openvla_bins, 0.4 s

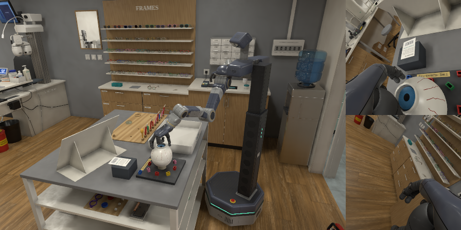R 407 -326 2265, -9 87 48, -69 -40 60, 54, tips 15 12 125, 24 81 125, 6 81 126, -10 41 66, -21 39 60. L -70 179 1354, 1 94 34, 97 -9 23, 86, tips 15 5 124, 24 -97 126, 6 -96 125, -10 -41 62, -22 -41 55. Base. Camera 1688, -2 -93 -38

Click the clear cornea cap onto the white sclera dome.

128 128 128 128 128 128 144 128 128 128 128 128 128 128 128 128 128 128 128 128 128 128 128 120 125 128 128 128 226 128 128 128 128 128 128 128 128 128 128 128 130 128 128 130 128 128 128
